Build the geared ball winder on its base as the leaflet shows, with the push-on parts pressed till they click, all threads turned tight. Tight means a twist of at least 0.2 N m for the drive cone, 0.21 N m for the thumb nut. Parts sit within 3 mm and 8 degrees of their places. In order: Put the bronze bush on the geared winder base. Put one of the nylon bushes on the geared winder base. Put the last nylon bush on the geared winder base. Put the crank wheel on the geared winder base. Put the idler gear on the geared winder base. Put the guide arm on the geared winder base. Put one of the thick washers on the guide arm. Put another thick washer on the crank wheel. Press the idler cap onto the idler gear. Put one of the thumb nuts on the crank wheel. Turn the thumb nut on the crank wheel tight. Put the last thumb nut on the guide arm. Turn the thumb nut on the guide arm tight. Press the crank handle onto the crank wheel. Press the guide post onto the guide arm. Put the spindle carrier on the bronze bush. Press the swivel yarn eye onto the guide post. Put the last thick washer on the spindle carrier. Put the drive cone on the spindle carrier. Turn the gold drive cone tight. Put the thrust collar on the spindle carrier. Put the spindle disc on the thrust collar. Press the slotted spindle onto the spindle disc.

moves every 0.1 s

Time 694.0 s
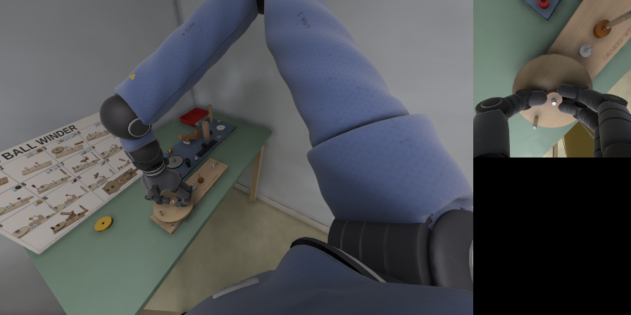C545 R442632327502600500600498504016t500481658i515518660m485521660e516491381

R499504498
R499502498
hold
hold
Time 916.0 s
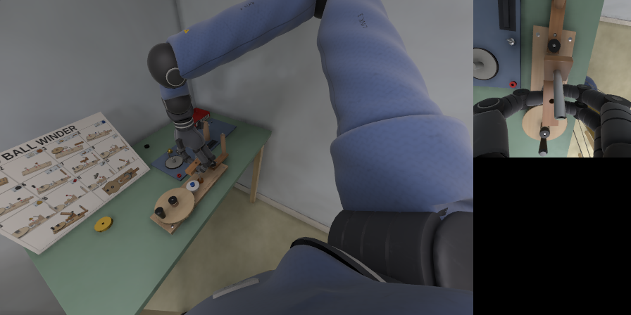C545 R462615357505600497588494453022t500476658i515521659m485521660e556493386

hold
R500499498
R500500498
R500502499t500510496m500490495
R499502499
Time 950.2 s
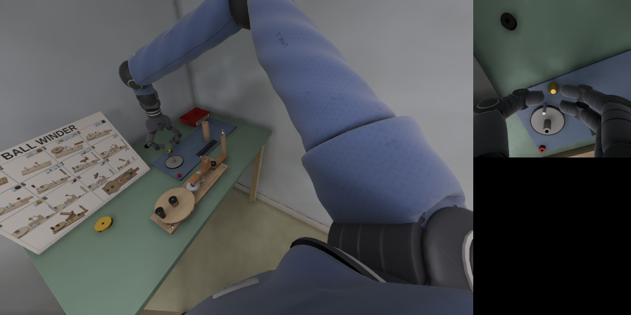C545 R412631405500600500582500557025t500476658i515523660m485523660e510498383

R501511497
R501516497
R500516498
R500514499
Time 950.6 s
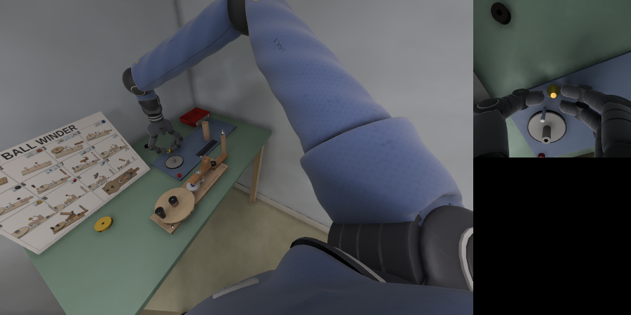C545 R413637405501600500582500557025t500476658i515523660m485523660e509502384

R500509499
R500504498
hold
R500499499
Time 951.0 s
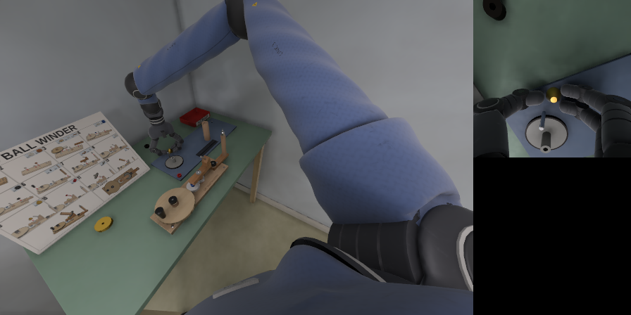C545 R413640405500600500582500557025t500476658i515523660m485523660e509504385

hold
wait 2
Rt500506500i500495500m500495500
hold
Ri500495500
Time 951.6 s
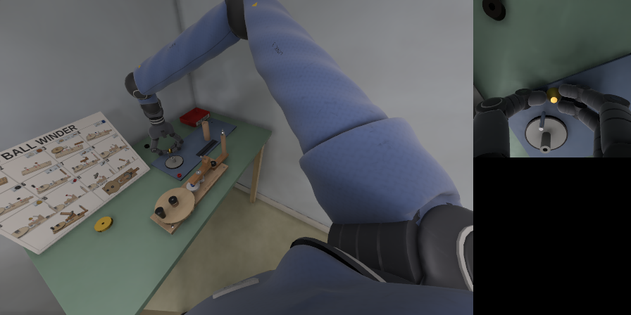C545 R413640405500600500582500557017t500480659i515520660m485520660e509504385

Rt500503500i500495500m500495500
Rt500498499i500499499m500500501
Rt500500498i500498498m500499499
Rt500502498i500497498m500499499
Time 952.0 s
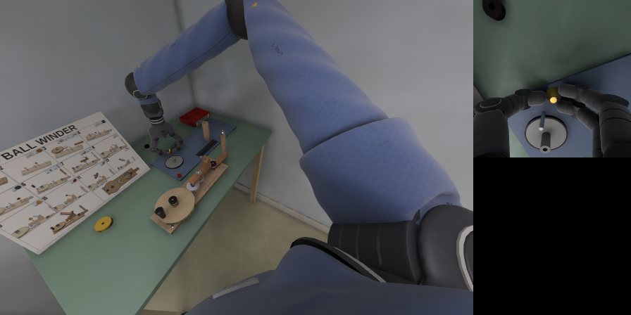C545 R413640405500600500582500557017t500479658i515519660m485518660e509504385

Rt500504498i500496498m500497498
Ri500497499m500498499
Rt500502499
hold
Rt500502500
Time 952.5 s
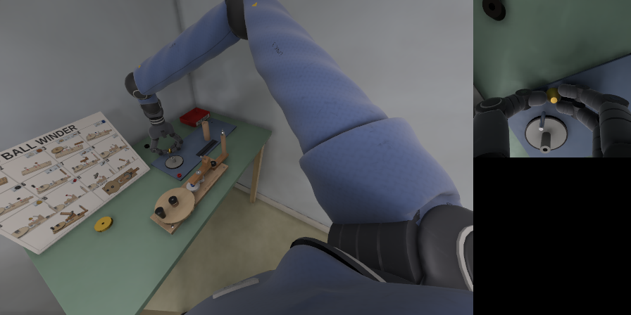C545 R413640405500600500582500557016t500480658i515519660m485518660e509504385

hold
R500495499
R500489499
R499480499
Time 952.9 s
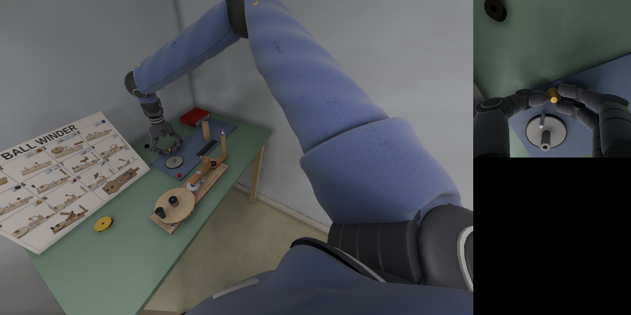C545 R413639405500600500582500557015t500480658i515519660m485518660e509503384

R499473499
R499464499
R499457499
R500450498500501500500
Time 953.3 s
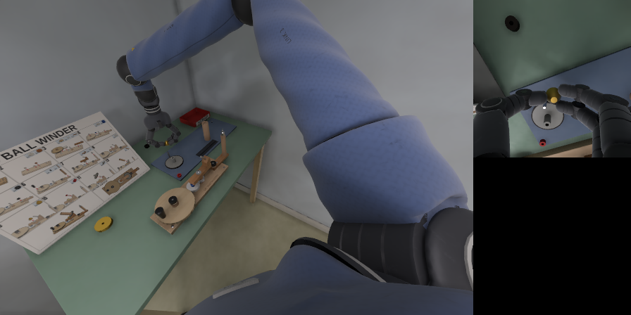C545 R413627405500600500582500557015t500480658i515519660m485518660e512495382

R502444496500502500500e508470487
R510446488500505500500e516470488
R522456474500509500500t500503499i500496498m500497499e528475493
R533473461499511499500t500504499i500495498e537484499
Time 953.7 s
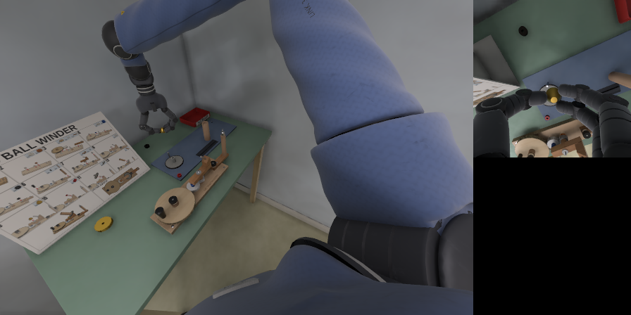C545 R418604400499600501586500551015t500480658i515519660m485517660e521482377

R540488454499512499500t500504498e540492503
R542497451499512499500e541497505
R543499450499512499500m500496498e540499505
R543499450498512499500e539500504
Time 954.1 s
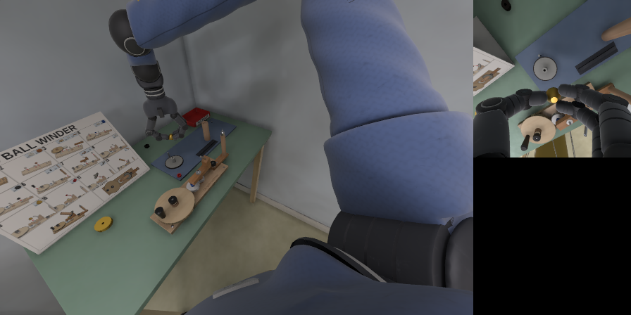C545 R435601380499600501594500535015t500481658i515519660m485517660e539478378

R542500449498513499500e537500502
R541501451499513499500e534500501
R539503454499512499500e529503502
R532510461498511499500e522508505
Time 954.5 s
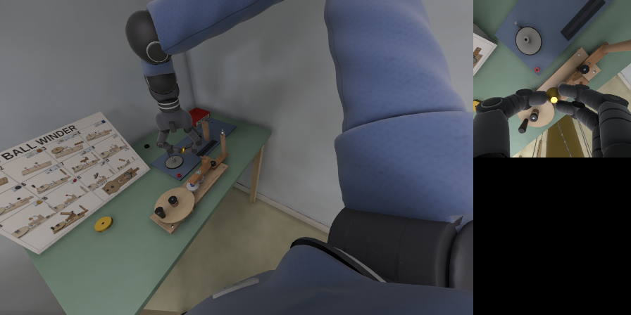C545 R452601361499600501599501517015t500481658i515519660m485517660e553478378

R523520471498509499500e511514508
R514527482499506499500e502517510
R507527490499502499500t500503499m500497499e497518511
R502521495e496515509
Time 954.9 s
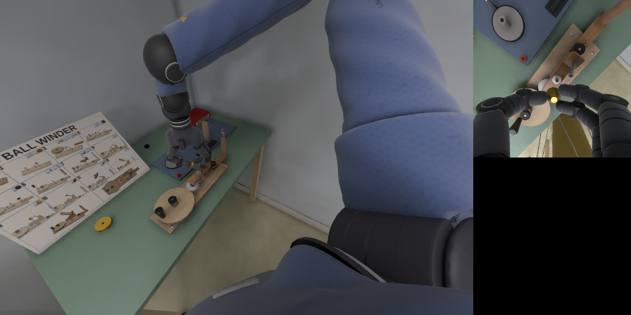C545 R459611353500600500600500508015t500481658i515519660m485517660e555483381

R501514497i500496498e497511506
R500507498
R500502498m500498499
hold
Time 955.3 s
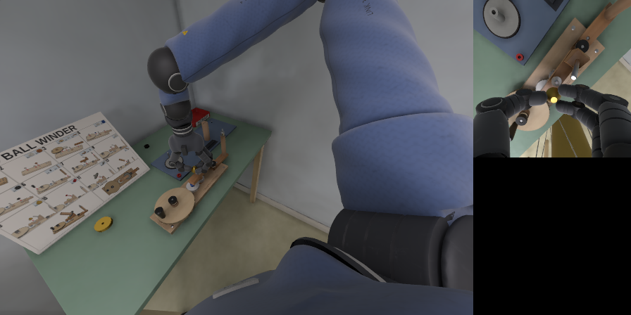C545 R459616352500600500600500508015t500480658i515519660m485517660e554485383

hold
hold
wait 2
R501502505
R503505510
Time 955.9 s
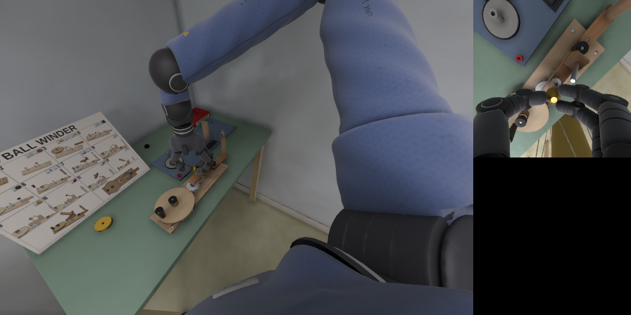C545 R460617354500600499600500508015t500481658i515519660m485517660e554486383

R503509509
R502510505
R500507501
R499503499
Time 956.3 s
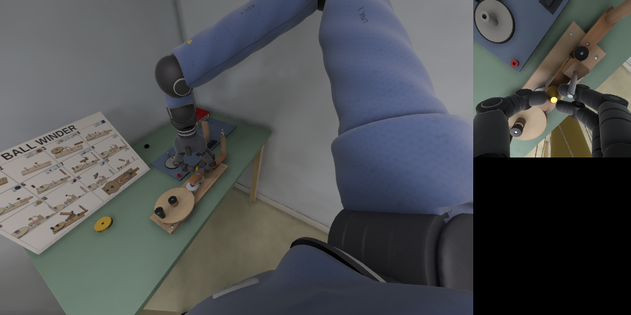C545 R461621356500600499600500508015t500481658i515519660m485517660e555489384

R500502498
R500502498
hold
hold
R499499499
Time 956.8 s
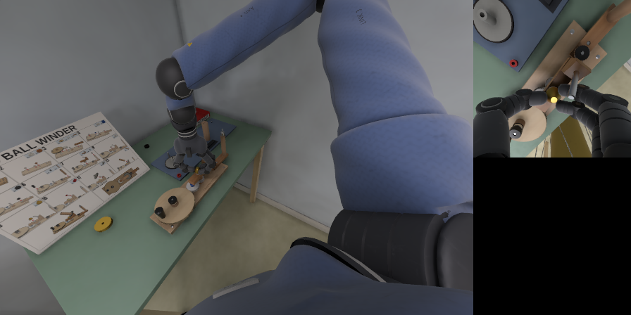C545 R461622356500600499600500508015t500481658i515519660m485517660e555490385

hold
hold
hold
R499500499501501500500t500504498i500494497m500496498
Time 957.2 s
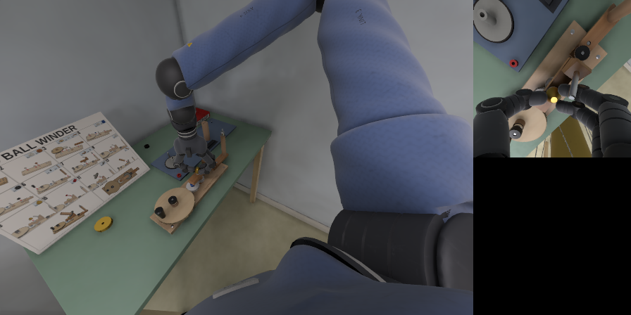C545 R461622356500600500600500508015t500481658i515519660m485517660e555490385

R499501499501503500500
R499501499500505500500t500505498
R499500499500510500500t500506498i500493497m500495498
R499500500500525500500t500507497i500492497m500494497e503504502
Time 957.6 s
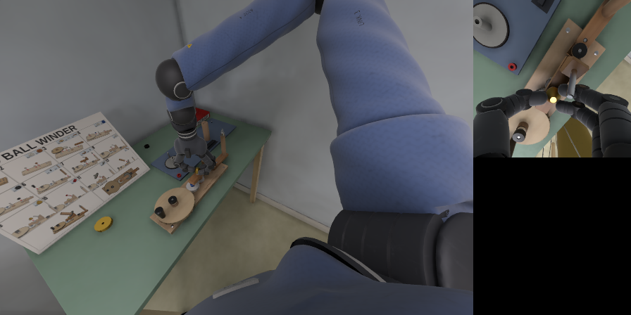C545 R460622356500600500600500496015t500481658i515519660m485517660e554491386

R499500500500540500500
R499500500500547499500e503507504
R500500501500548499500i500492496
R500500501500548499500e504508504
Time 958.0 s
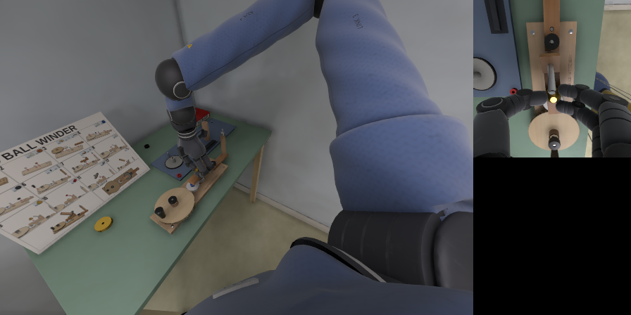C545 R461622357500600500576500435015t500481658i515519660m485517660e555493386

R500500500500549500500
R501500500500549500500e506507503
R501500500500546500500
R501500500500529499500
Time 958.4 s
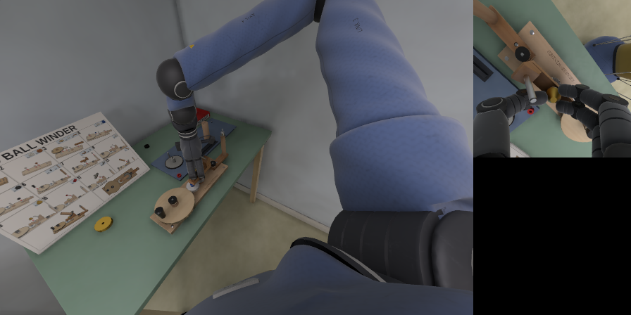C545 R461622357500600500519500402015t500481658i515519660m485517660e556495387

R500500500500511499500
hold
R500500499500501500500
hold
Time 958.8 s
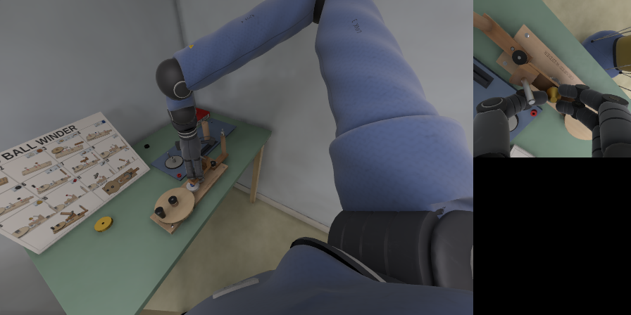C545 R461622357500600500515500401015t500481658i515519660m485517660e556495388

hold
R500499499
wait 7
Rt500506497
R500500499500499500500t500503499i500496499m500497499
R500500499500498500500t500499500i500501500m500501500
R500501499500495500500t500498500i500502500m500502500
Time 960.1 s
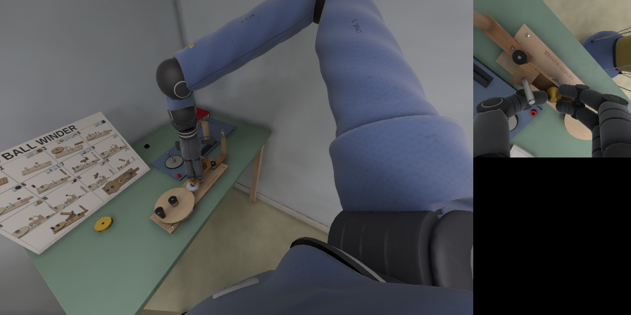C545 R461622357500600500516500401015t500481659i515519660m485517660e556496388

R500501499500490500500t500497500i500503500m500503500
R500500498500475500500
R500500498501459501500e500497498
R499500498501452501500m500503501
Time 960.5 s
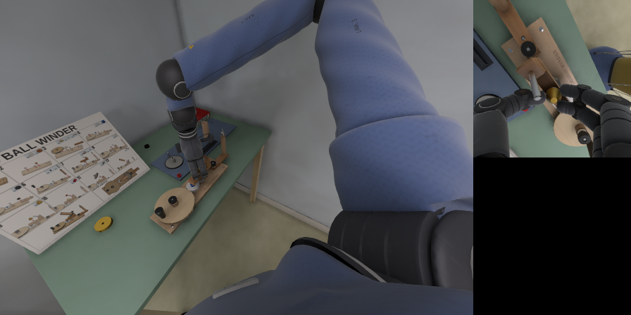C545 R461623357500600500549500413020t500478659i515522661m485519660e556495387

R499499498500451501500e499495497
R499498497500451500500m500501500
R499498497500451500500
R499499497500451501500i500499500e500496498
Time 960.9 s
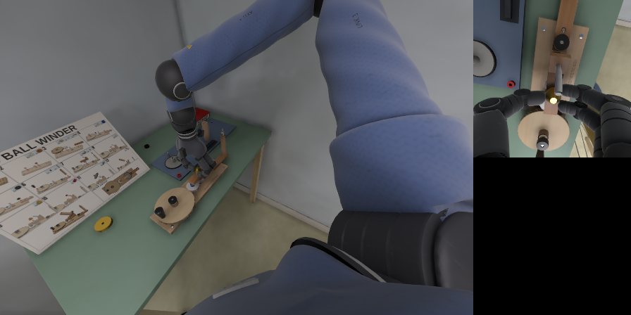C545 R461623356500600500595500468021t500478659i515522661m485521660e554492386

R500499498500451501500
R500499498501464501500
R500499498500483500500
R499499499500496500500
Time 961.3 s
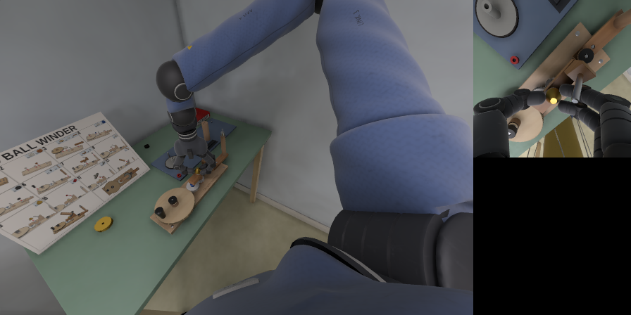C545 R461623356500600500598500518021t500478659i515521660m485521660e554491385

R499499499
Rt500501500i500499499m500499500
hold
R500498498500501500500t500505498i500496498m500496499
R500499498500504500500t500504500i500496500m500496500
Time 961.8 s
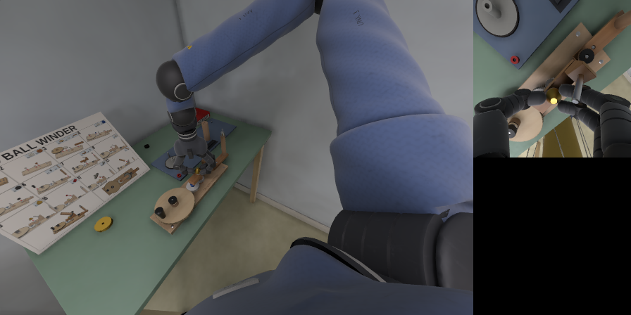C545 R460623356500600500598500518019t500478658i515520660m485520660e554491385

R500499499500507500500t500504498i500497499m500497499
R500499499500519499500t500508496i500494497m500494497e501502501
R500499500500535499500t500513493i500490495m500491495
R500499500500545499500t500512493e503507503
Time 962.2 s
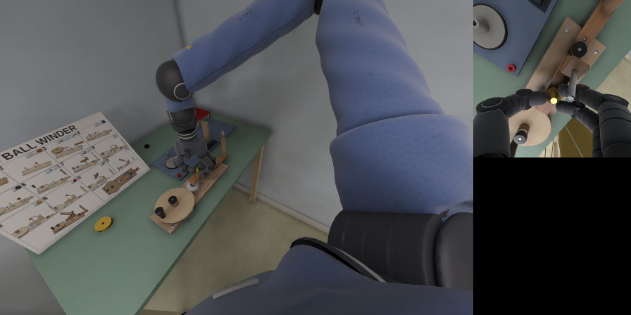C545 R461623356500600500600500497014t500481658i515518659m485517659e554491386

R500498500500549500500t500513493i500489495m500490495
R501498500500550500500t500510495i500491497m500492497e505508503
R501498500500550499500i500492497m500493497
R501498499500549499500t500508496i500493497m500494497e503507503
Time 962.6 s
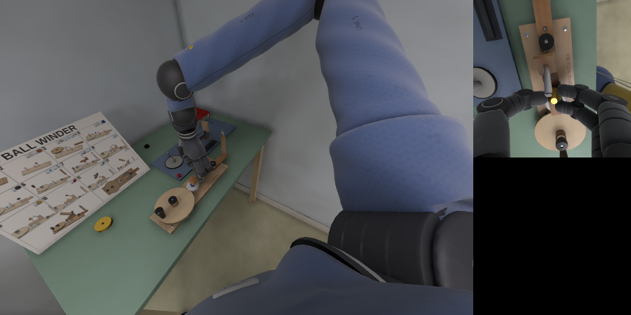C545 R461623357500600500567500426012t500482658i515517659m485516659e555494387

R501499499500549499500t500507497i500494498m500495498
R501499499500543499500t500506497i500495498m500496498
R501499499500525500500t500505498m500497498e503504501
Ri500496498
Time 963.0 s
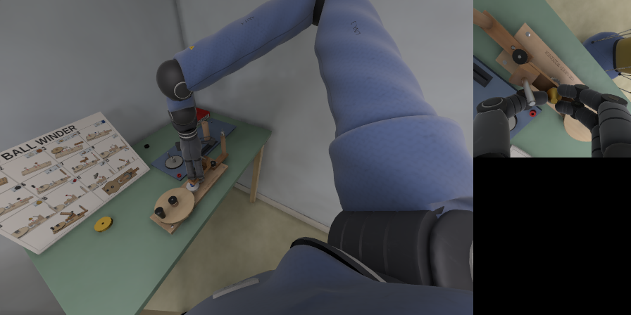C545 R461623357500600500518500402013t500482658i515518660m485516660e556496388

Rt500504498m500497498
hold
Rt500503499i500497499m500498499
R500499499500499500500t500501500i500499500m500499500
R500499499500497500500t500499500i500501500m500501500
R500499499500494500500t500498500i500502500m500502500
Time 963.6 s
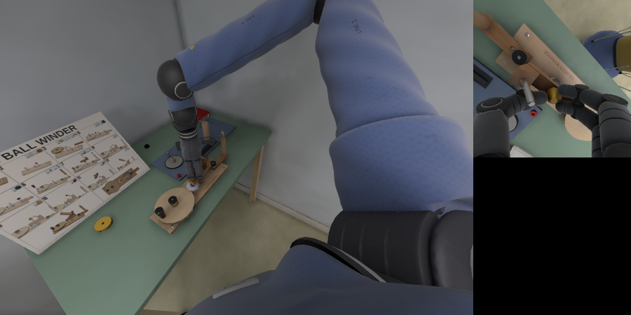C545 R461623357500600500517500401015t500481658i515518660m485517660e556496388

R499499498500487500500t500497500i500503500m500503500
R499499498500471500500
R499499498501458500500e499496499
R499499498501452501500
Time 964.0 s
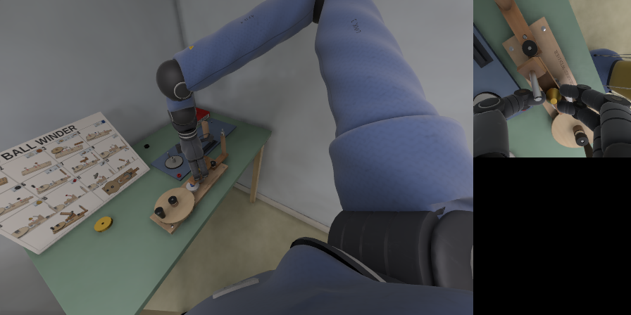C545 R461623357500600500553500415020t500478658i515521660m485520660e555495387

R498498498500451501500m500501500e500495497
R499499498500451500500
R499499498500451500500m500501500e499495498
R500499497500451501500
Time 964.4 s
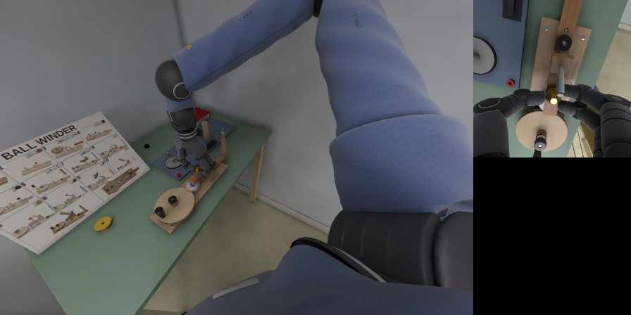C545 R460623357500600500596499471021t500478658i515521660m485521660e554492386

R500498497500452501500e501495498
R500498498500467501500
hold
R500500499500498500500
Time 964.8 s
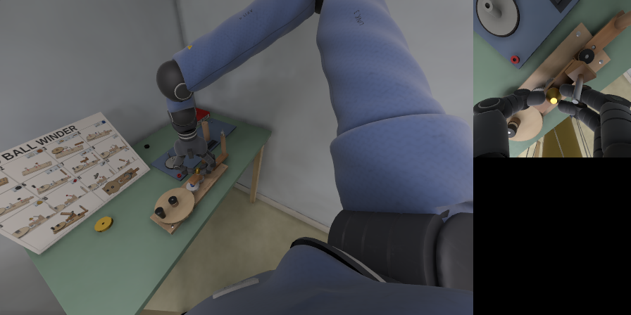C545 R460623356500600500598500518021t500478658i515521660m485521660e554491385

hold
Rt500502501i500497500m500497500
R499498498t500501500i500499500m500499500
R499498498501502500500t500506498i500495498m500495498
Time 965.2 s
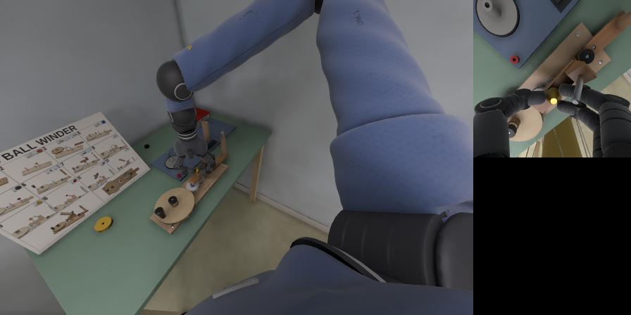C545 R460623356500600500598500518019t500479659i515520660m485519660e554491385

R500499499501505500500t500511494i500491496m500491496
R500499499500508500500t500513493i500490495m500490495
R500499499500521500500t500510495i500492496m500492496
R500498500500538499500i500492496e503505502
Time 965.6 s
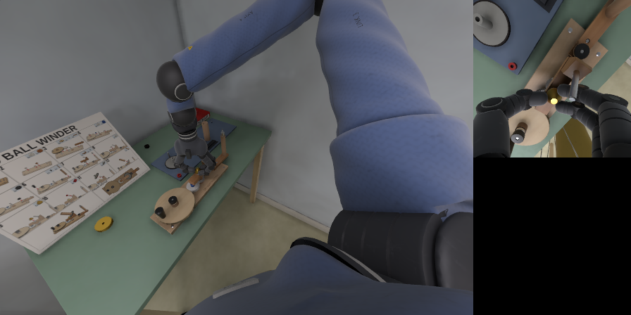C545 R460623356500600500600500495013t500481657i515517659m485517659e554492386

R500498500500547499500t500512494i500491496m500491496
R500499500500549499500e503507503
R501499500500550499500t500510495m500492496
R501499499500550499500t500509496i500492497m500493497e503507504
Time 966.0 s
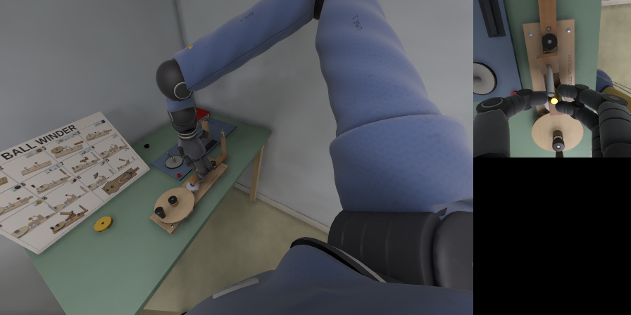C545 R460623357500600500578500437013t500482658i515518659m485517659e555493387

R501499499500549499500t500508496i500494497m500494497
R501499499500549499500t500507497i500494498e504508504
R501499499499540499500t500506497i500495498m500495498
R501499499500521500500m500496498
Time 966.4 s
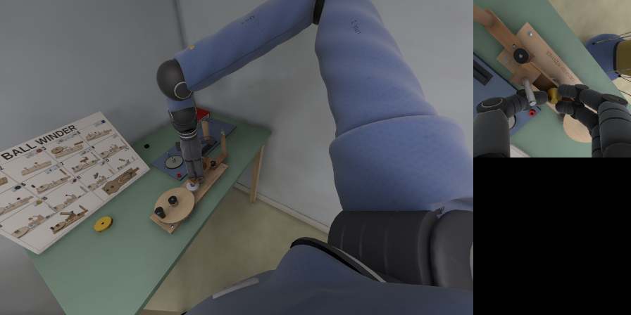C545 R461623357500600500517500401013t500482658i515518660m485517660e556496388

R500499498500506500500
Rt500505498
Ri500496498
Rt500503499i500498499m500498499
R500499499500498500500t500501500i500499500m500499500
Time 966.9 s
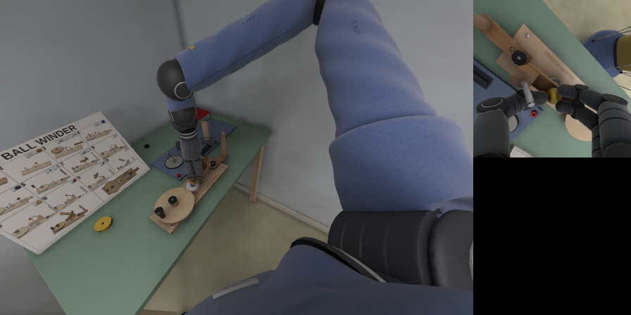C545 R461623357500600500515500401013t500481658i515518660m485517660e556496388

R500499499500496500500t500499500i500501500m500501500
R499499499500494500500t500497500i500503500m500503500
R499500499500484500500e500498499
R499500498500468500500
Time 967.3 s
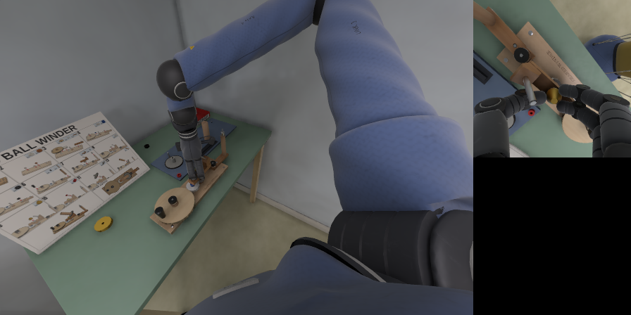C545 R461623357500600500527500404019t500479658i515520660m485519660e556496388

R499499498500456500500i500501500m500501500e500496499
R499498498500452501500
R499498498500451501500t500499500m500501500e500494497
R499498497500451501500
